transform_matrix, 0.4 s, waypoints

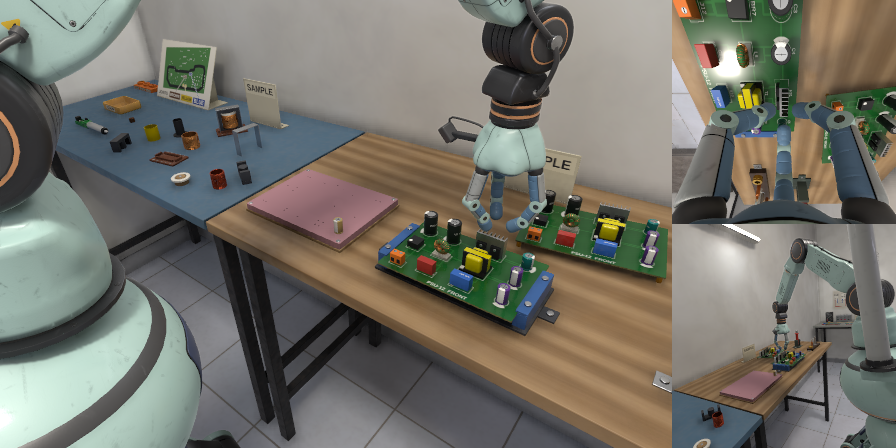R 506 -138 96, 1 0 -100, 95 -32 1, 23, tips 0 -20 147, 17 10 147, -17 10 146. Base. Camera -7 -439 467, 49 67 -55, 78 -62 -6
matrix: 0.316 0.949 0.010 0.506 0.949 -0.316 -0.003 -0.138 0.000 0.010 -1.000 0.096; gripper: 0.023; thumb: 0.000 -0.020 0.147; index: 0.017 0.010 0.147; middle: -0.017 0.010 0.146
base: 0.000 0.000 0.000

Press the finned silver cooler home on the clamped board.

matrix: 0.316 0.949 -0.001 0.504 0.949 -0.316 -0.002 -0.134 -0.002 0.000 -1.000 0.094; gripper: 0.018; thumb: 0.000 -0.015 0.146; index: 0.014 0.007 0.147; middle: -0.014 0.008 0.146
